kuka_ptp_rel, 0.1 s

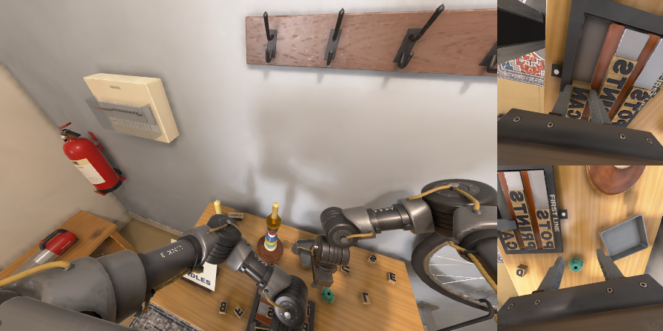R joints 80 21 -122 114 -61 -23 88, 397 -192 125, 0 1 -100, 100 4 0, 60. L joints 51 -14 -116 91 -67 -40 94, 217 -107 35, -2 -11 -99, 99 -16 0, 33. Torso joints 938. Base. Camera 155 -17 826, 74 16 -66, 19 -98 -2

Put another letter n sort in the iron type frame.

L: PTP_REL {A1 0.00, A2 0.07, A3 -0.02, A4 0.01, A5 0.08, A6 0.00, A7 -0.08}
L: GRIP(0.5)
